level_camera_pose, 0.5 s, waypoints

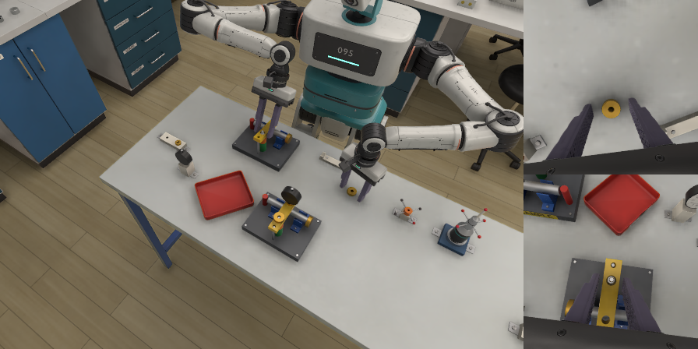R 8 852 780, -21 93 -32, -84 -1 54, 39. L 294 942 604, 0 100 0, -67 0 74, 61. Base. Camera 959, 0 82 58, 100 0 0
R502713445479593468416499554039 L573736401500600500433500574061 B500500500

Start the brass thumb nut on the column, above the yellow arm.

R502713445480593469416500554039 L573736401500600500433500574021
